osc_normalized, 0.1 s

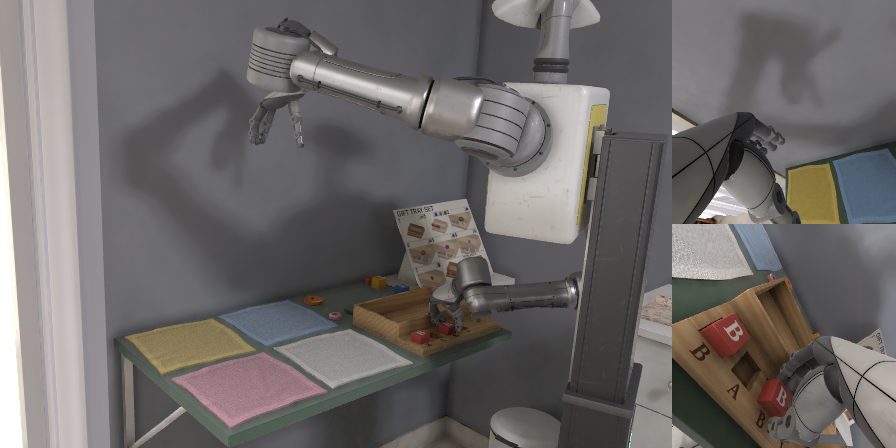R 303 -298 47, -10 -44 -89, 94 -33 6, 42, tips 14 21 134, 26 80 135, 7 79 135, -11 44 69. L 675 -16 528, 0 0 -100, -100 0 0, 104, tips 9 10 133, 25 -112 135, 6 -113 135, -11 -113 131. Base. Camera -195 1266 669, 47 -86 -22, -87 -49 4

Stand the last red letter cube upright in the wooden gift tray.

[0.000, 0.000, 0.000, 0.000, 0.000, 0.000, 0.13, 0.000, 0.000, 0.000, 0.000, 0.000, 0.000, 0.000, 0.000, 0.000, 0.000, 0.000, 0.000, 0.000, 0.000, 0.000, 0.000, 0.000, 0.000, -1.00, 0.000, 0.000, 0.000, 0.000, 0.000, 0.000, 0.000, 0.000, 0.000, 0.000, 0.000, 0.000, 0.000, 0.000, 0.000]
